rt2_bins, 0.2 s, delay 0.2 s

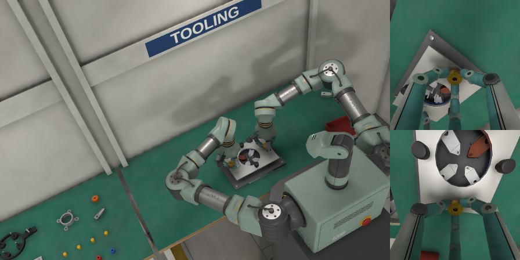R 468 -22 59, 0 0 -100, 93 -36 0, 24, tips 0 -19 146, 18 9 146, -18 11 146. L 471 152 59, 0 -1 -100, 36 93 -1, 24, tips 0 20 146, 18 -11 146, -17 -10 146. Base. Camera -482 547 1535, 62 -18 -76, -45 -88 -16

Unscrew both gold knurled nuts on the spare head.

0 128 128 128 129 128 172 238 128 122 130 137 130 132 120 132 132 128 127 128 128 128 171 238 128 133 130 135 124 131 120 123 132 128 128 128
